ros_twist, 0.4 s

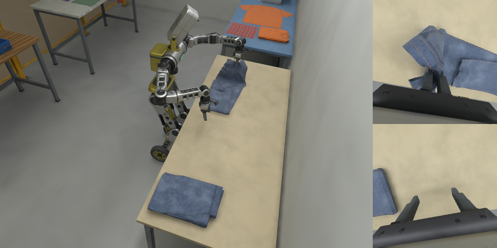R 424 -349 957, 19 0 -98, -2 -100 0, 80. L 513 318 1000, 1 0 -100, -1 -100 0, 11. Base. Camera 630 -1663 2205, -18 67 -72, 95 30 4

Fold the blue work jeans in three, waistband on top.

right_twist: {linear: {x: -0.007, y: -0.025, z: 0.001}, angular: {x: 0.00, y: 0.00, z: 0.00}}
right_gripper: {position: 0.080}
left_twist: {linear: {x: -0.003, y: -0.135, z: 0.066}, angular: {x: 0.12, y: -0.01, z: 0.00}}
left_gripper: {position: 0.006}
cmd_vel: {linear: {x: 0.000, y: 0.000}, angular: {z: 0.000}}
